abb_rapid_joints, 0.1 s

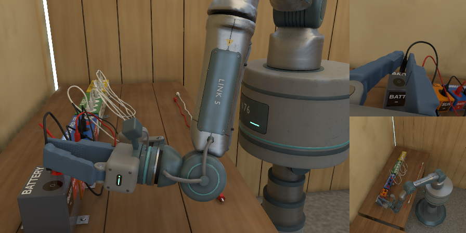R joints -38 73 86 -122 88 -16, 711 262 940, 92 -37 16, -37 -93 -3, 11. Torso joints 229. Base. Camera 670 762 1160, -31 -89 -34, -95 33 0
MoveAbsJ [-37.9,73.3,85.5,-121.5,88.4,-16.5], vmax, fine, tool0;
g_MoveTo 11.0;
Set_torso [229.0];
Set_base [0.0,0.0,0.0];

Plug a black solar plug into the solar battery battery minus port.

MoveAbsJ [-37.9,73.6,85.5,-121.6,88.5,-16.4], vmax, fine, tool0;
g_MoveTo 0.0;
Set_base [0.0,-0.1,0.0];
